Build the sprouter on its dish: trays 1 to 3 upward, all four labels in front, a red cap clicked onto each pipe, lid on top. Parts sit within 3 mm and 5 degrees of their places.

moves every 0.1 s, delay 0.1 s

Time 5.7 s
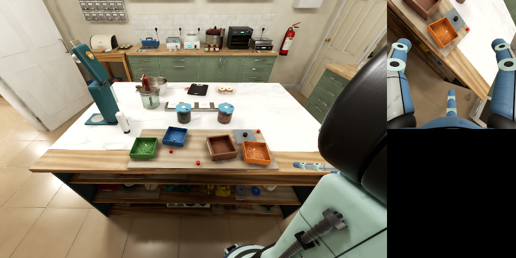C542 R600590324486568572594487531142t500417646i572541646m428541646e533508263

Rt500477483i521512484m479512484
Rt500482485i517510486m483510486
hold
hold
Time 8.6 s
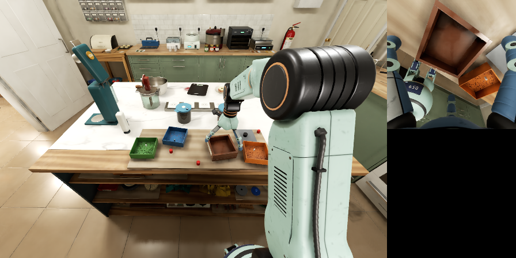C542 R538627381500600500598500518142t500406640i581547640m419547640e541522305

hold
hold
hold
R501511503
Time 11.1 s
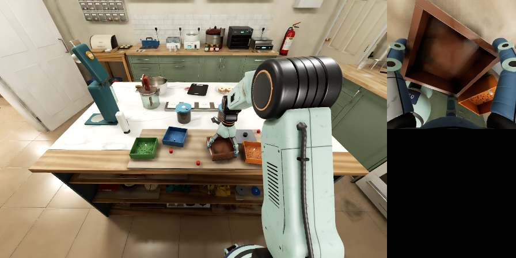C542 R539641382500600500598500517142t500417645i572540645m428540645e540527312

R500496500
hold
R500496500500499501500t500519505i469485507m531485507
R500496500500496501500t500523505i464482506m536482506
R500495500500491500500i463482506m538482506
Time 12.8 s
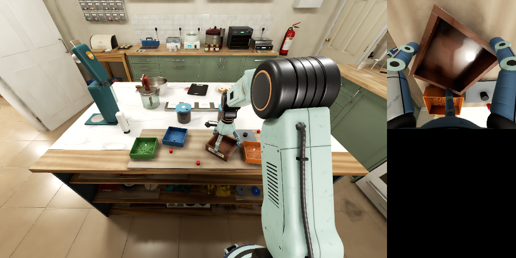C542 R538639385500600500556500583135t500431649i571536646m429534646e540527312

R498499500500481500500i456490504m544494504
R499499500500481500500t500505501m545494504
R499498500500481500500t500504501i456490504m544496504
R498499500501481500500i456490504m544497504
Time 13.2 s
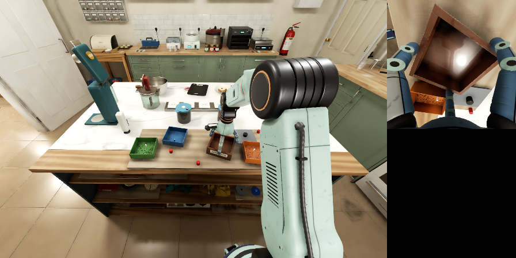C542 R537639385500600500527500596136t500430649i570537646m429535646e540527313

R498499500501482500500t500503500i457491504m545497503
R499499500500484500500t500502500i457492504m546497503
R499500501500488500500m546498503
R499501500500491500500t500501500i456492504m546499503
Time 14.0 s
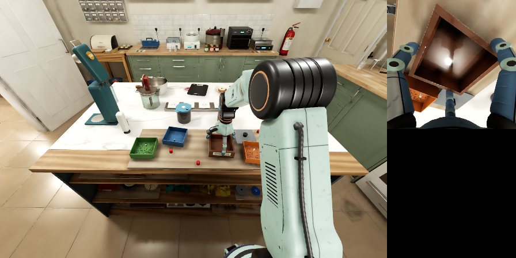C542 R536639385500600501502499600137t500430648i571538646m429536646e539527313

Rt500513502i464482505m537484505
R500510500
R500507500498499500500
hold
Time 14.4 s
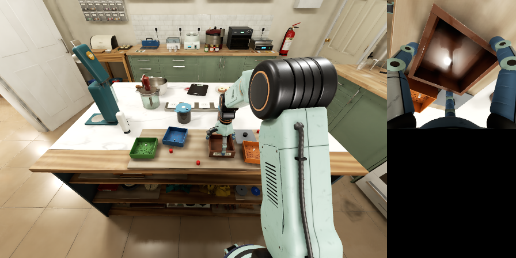C542 R536640385500600502501498600135t500431649i571535646m429534646e539527313

R500509499t500508502i473488505m527488505
R500505499t500503501i491496503m509497503
R500501499t500499500i501501500m499501500
Rt500497500i503502500m498503500
R500501500t500495500i504503499m496503499
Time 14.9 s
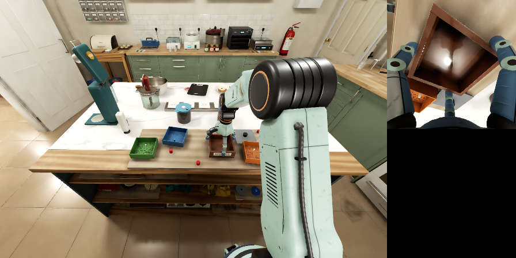C542 R536640385500600501500499600139t500429649i573535645m427534646e539527313

Rt500482493i510510493m490510493
Rt500483492i507509494m492510493
Rt500487493i503507496m496508496
Rt500494497m500503499
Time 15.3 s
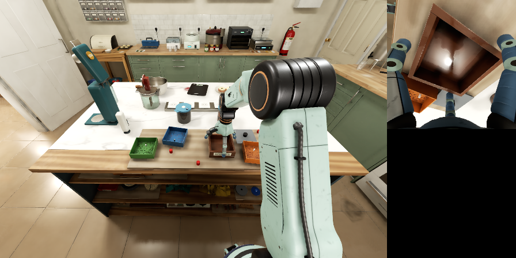C542 R536640385500600500500500600142t500414644i580543641m420542641e539527313

Rm502501501
hold
hold
R499486500502500501500
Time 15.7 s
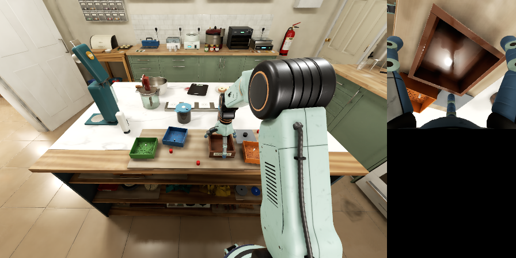C542 R536640385500600500501500600142t500408641i580546640m420546641e539528313

R497471500504500502500t500505503i497499502m505498503
R487462498508500504500
R474462498511500506500i497499503m504498503
R461471498511500506500t500502501i497498502
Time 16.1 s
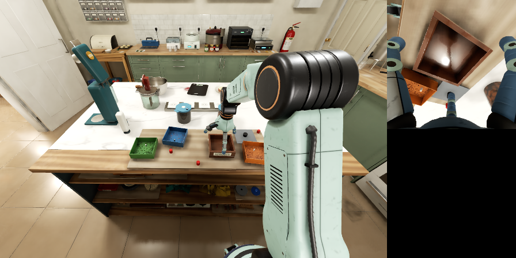C542 R532627385496599509501491600142t500413643i578545642m424544643e539520302

R451481498511500505500t500499500i499499501m500499500
R447490499510500505500t500505502i492495504m509494504
R447497499509500505500t500501500i498499501m501500500
R446502499507500504500t500506502i492495504m509495504
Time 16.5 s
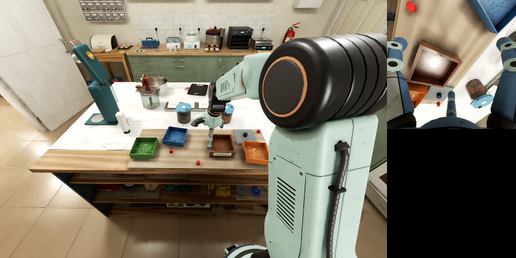C542 R511619385489596525502475597142t500415645i573542645m428541646e535517295

R446504499505500503500t500498500i502501500m496502499
R446506500
R445508500t500497499
R446510500498500499500i501501499
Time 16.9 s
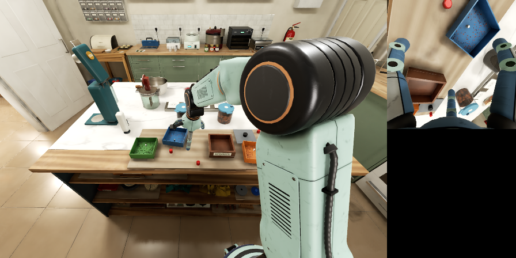C542 R487621385486594530503470595142t500414645i574542645m427542645e526520298

R447510500496500498500
R446511501494500498500
R446512501492500497500
R446513501490500496500
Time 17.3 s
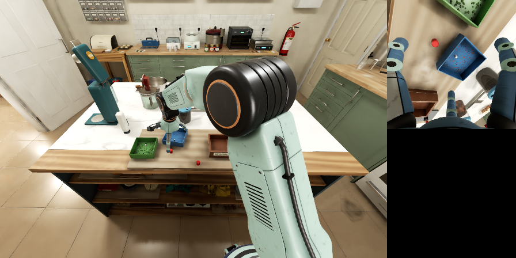C542 R463626384489597523503477597142t500414645i574543645m426543645e513530306

R448513501490499495500
R451512501490499495500
R456511502490500496500
R465509502492500497500
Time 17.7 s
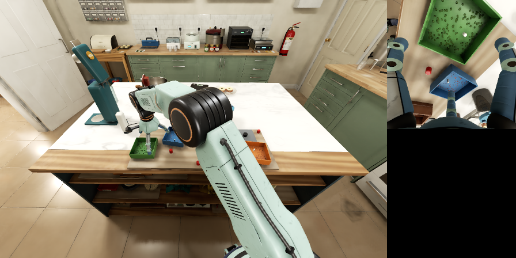C542 R441632384497600507501493600142t500414644i574543644m426543645e496551316

R476506501494500498500
R489502501
hold
hold
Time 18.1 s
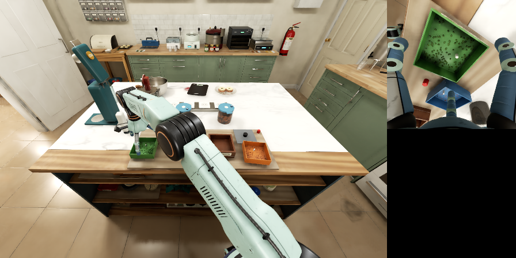C542 R432634384500600500501500600142t500414644i574543644m426543645e491563320

hold
hold
R500510499
R500519497t500505502i496498502m504498501
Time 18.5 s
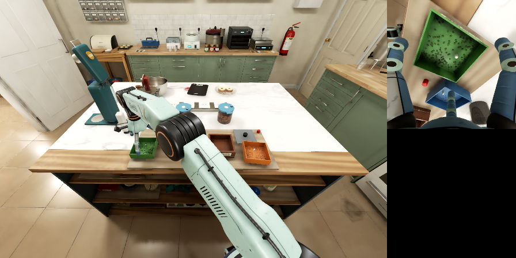C542 R432635384500600500501500600142t500414644i574543644m425543645e491563320

R499522498t500506503i495497502m508496503
R499518499t500504502i497498502m504498501
R500511500t500505502i496497502m506497503
Rt500498500i499499501m499500500
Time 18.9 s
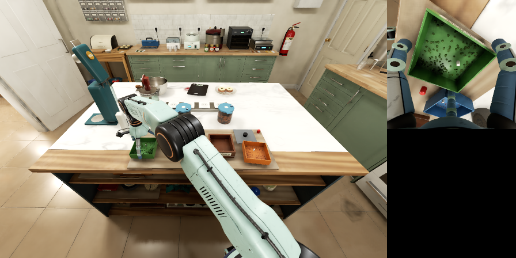C542 R432643383500600500501500600142t500419647i570541646m431540647e490564320

Rt500499499m498501499
Rt500504499i500501500m503498499
Rt500511499m509495499
Rt500512500m510495500
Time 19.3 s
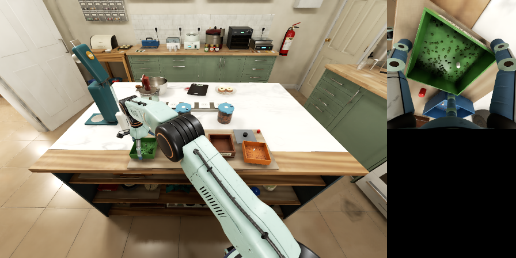C542 R432644383500600500501500600142t500420647i570540647m431539647e490564320

Rt500507500m500501500
Rt500499501i490494503m504498502
Rt500502503i483490506m512494504
Rt500507503i483490505m517490504
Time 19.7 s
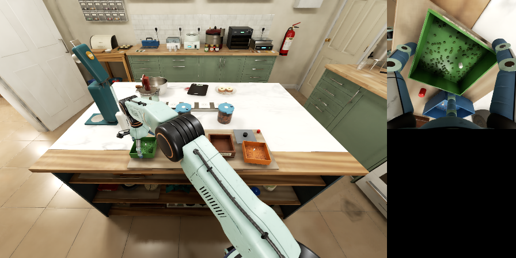C542 R432643383500600500501500600134t500428647i569539647m435537647e490564320

hold
Ri485494504m516493503
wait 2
R501487500500497500500
R504474500500493500500
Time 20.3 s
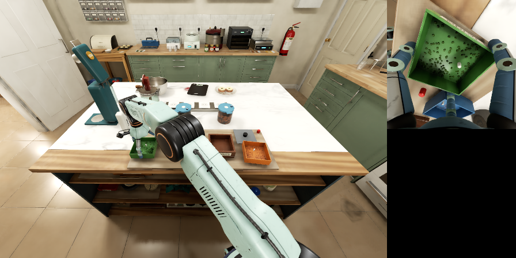C542 R432643383500600500501500600132t500428648i567537648m436535647e490564320

R514466500500488500500
R526467500500484500500
R535471501500482500500
R541479501499481500500
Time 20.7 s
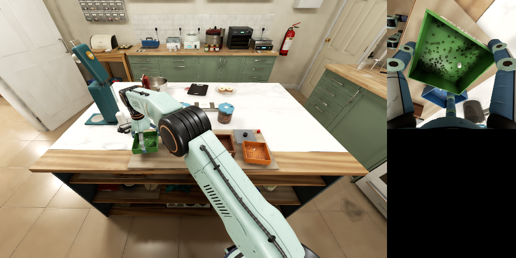C542 R440629384500600501480499598132t500428648i567537648m436535647e498551317

R544487501499481500500
R545491501500482500500
R545493500500482500500m517494503
R546495500500482500500
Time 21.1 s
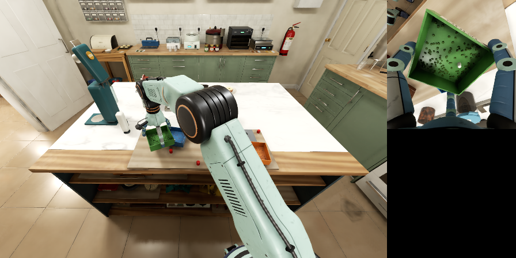C542 R457624384499600500456499590132t500428648i567537648m436535647e507541315

R547498501500481499500
R546499501499481499500
R546500501499481500500
R546501501500482500500
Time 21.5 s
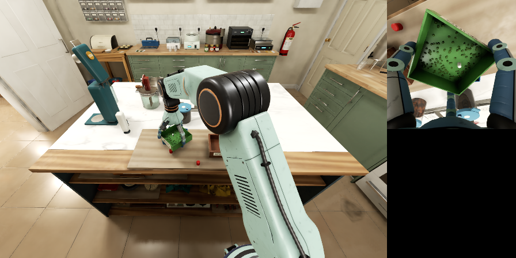C542 R478623384500600500433500574132t500429648i568537648m436535647e517532311

R546502501500482499500
R546502501500482499500
R546503501500481500500
R546504501500481500500
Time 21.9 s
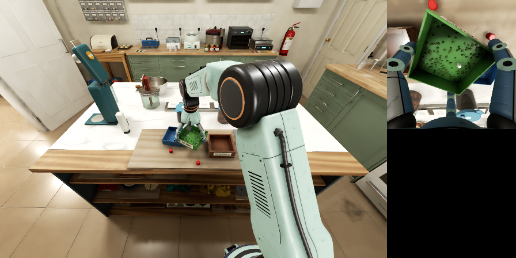C542 R501624385500600500413499549132t500429648i568537648m436535647e528526309

R545505501500482499500
R545504501500482499500i484495504
R545504501500482500500
R542505500499483500500
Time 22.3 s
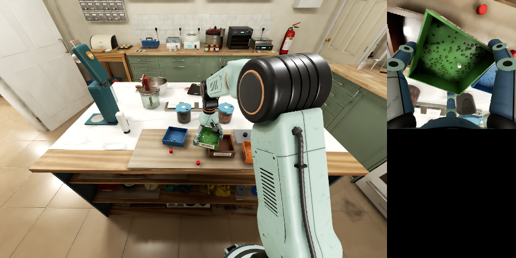C542 R521626385500600500403500523132t500429648i567537648m436535647e535524308

R534504500500486500500
R524502501500489499500
R513500501500494499500
R504500500
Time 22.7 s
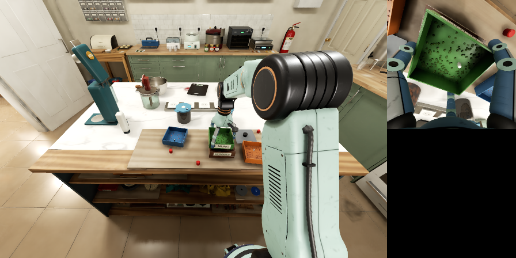C542 R534627386500600500400500503132t500429648i567538648m436535647e539524308

hold
hold
R500504501
R500508501
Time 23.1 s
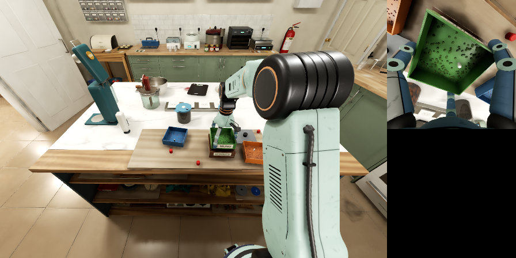C542 R535628386500600500400500503132t500429648i567538648m436535647e539524309

R500509501
R500506500
R500505500
R500505500
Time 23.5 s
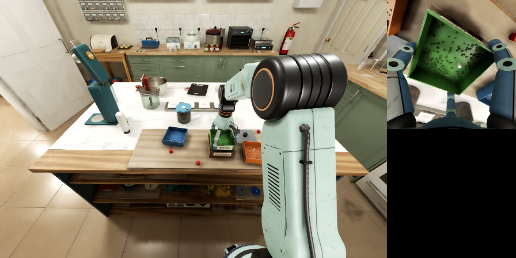C542 R535631386500600500400500503132t500429648i567538648m436535647e539525310

hold
hold
Rt500507501i484494504m518494503
R500501500
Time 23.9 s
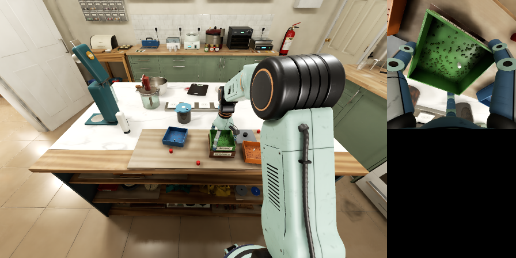C542 R535632386500600501400500503132t500429648i567538648m436535647e539525310

Rt500505501i488496503m514496503
Rt500502500i496499501m504499501
R500501500t500499500i501501500m499501500
Rt500497500i503502499m497501500
Rt500495500i504502498m496502500
Rt500488497i509506494m491507497
Ri507505495m493506497
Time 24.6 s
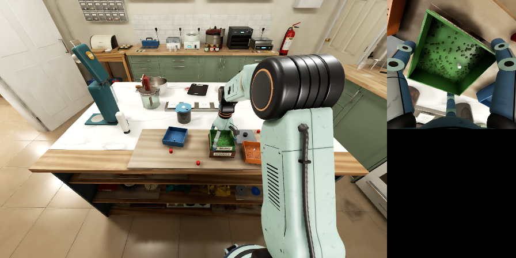C542 R535632386500600500400500503141t500424648i571540646m431538647e539526310

Rt500492497i503503499
Ri499500501
Rt500498499
hold
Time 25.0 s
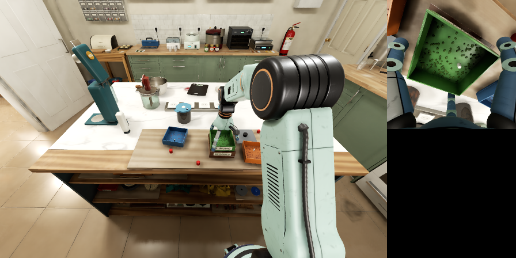C542 R535632386500600500400500503142t500414644i575543644m425543644e539526310

hold
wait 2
R500489500
R499477499
R496471495502500501500
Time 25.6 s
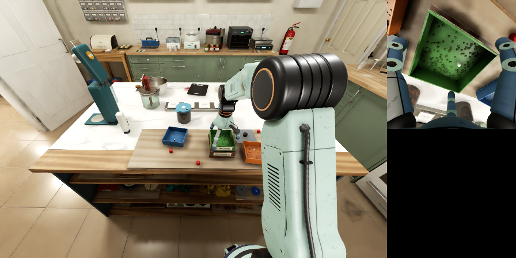C542 R535629386500600500400500503142t500413644i575543644m425543644e539525310

R491472490505500502500t500507503i495497503m505498503
R482479480506500502500t500513503i489494503m510495503
R474489470507500503500t500512502m510495502
R470501466508499503500i489494500m511494500
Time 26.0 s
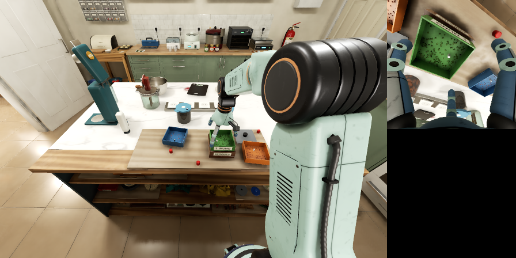C542 R529619380498600507400497503140t500423647i568539647m431540647e539518299

R470509465508499503500i491495500m510494500
R471516467507500503500t500507500i491495500m510494500
R473521469507500504500t500507500i490494500m510494500
R475524472507499504500t500508500i491495500m510494500
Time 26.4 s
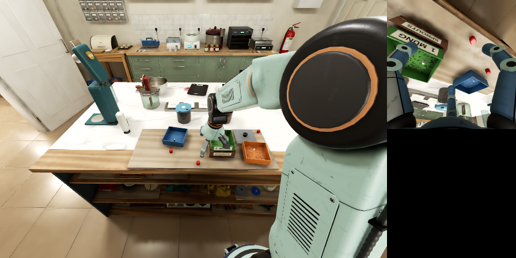C542 R515624365493598520400493502117t500431647i556533647m444532647e537512285

R480523476507499503500t500507500i491495500m510494500
R485519483505500502500t500508500i490494500m510494500
R490515488503500502500t500508500i490494500m510494500
R495508494t500509500i490494500m510494500
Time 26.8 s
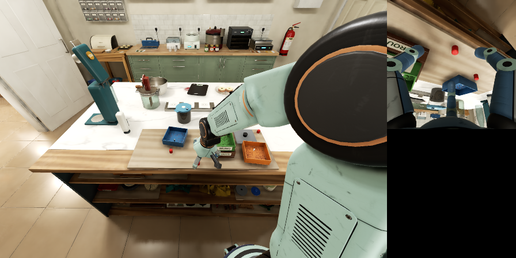C542 R507633356489595529401488500089t500442647i543525647m457525647e536511281

Rt500509500i490494500m510494500
Rt500509500i490494500m510494500
Rt500508500i489494500m510494500
Rt500511500i489494500m511494500
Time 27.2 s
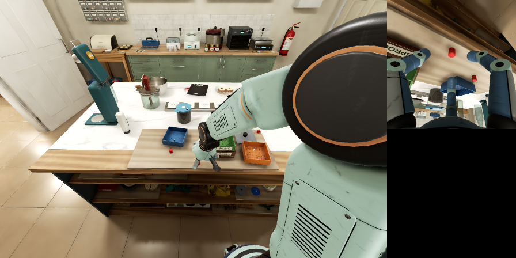C542 R506634355488595529401488500064t500452647i532518647m469518647e536511281

Rt500512500i489494500m510494500
Rt500512500i495497500m505497500
Rt500513500i496497500m504498500
R500501500t500510500m501500500
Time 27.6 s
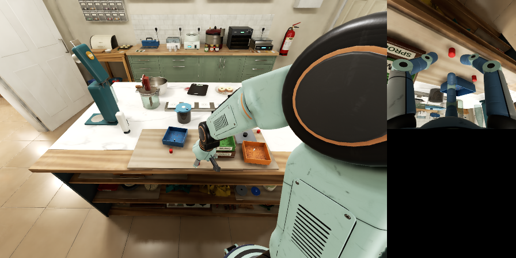C542 R506634355488595529401488500042t500465647i523513647m477513647e536511281

R499504503497500498500t500503499i493496498m506496498
R497507506492500496500t500503500i499500500m501499500
R496510509488500495500t500504499i496498499m503498499
R496512510485500494500t500509498i493496497m507496497
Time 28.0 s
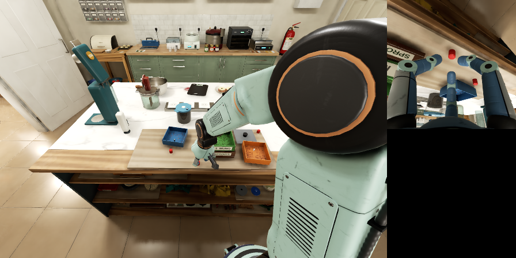C542 R506637357493598518400493501031t500474647i519511646m481511646e533514288

R496513510485500494500t500502500i502501500m499501500
R496513508487500495500t500502501i500500501m500500501
R497515505492500497500t500499500i500500501m499501501
R499518502t500502500i500500501m500500501
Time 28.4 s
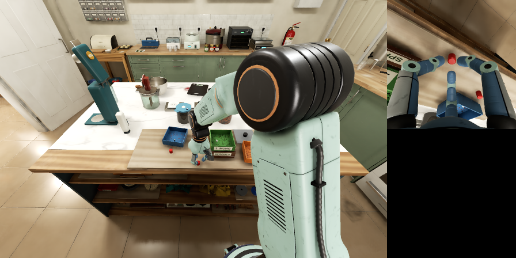C542 R504642360500600501400500502027t500477647i518510646m482510646e529520298

R500514500t500503499i497498499m503498499
Rt500501501i501500501m500500501
Rt500502500i496498499m503498499
Rt500501501i499499501m500500501
Rt500505500i496498500m503498500
